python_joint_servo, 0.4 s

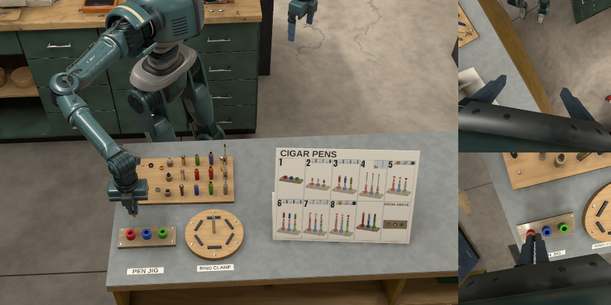R joints 97 87 -112 76 -86 75 -139, 368 -613 117, 0 0 -100, 79 61 0, 6. L joints 120 32 -101 86 -65 97 -126, 479 149 375, 0 0 -100, 0 100 0, 110. Torso joints 488. Base. Camera 1190 -1234 1441, -40 54 -74, 81 58 -1
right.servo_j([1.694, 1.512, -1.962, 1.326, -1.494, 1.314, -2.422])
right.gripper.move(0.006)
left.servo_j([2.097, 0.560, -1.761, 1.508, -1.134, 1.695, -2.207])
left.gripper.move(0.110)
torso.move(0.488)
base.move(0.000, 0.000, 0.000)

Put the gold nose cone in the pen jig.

right.servo_j([1.620, 1.445, -1.993, 1.142, -1.407, 1.233, -2.556])
right.gripper.move(0.000)
left.servo_j([2.096, 0.561, -1.761, 1.510, -1.135, 1.694, -2.206])
torso.move(0.489)
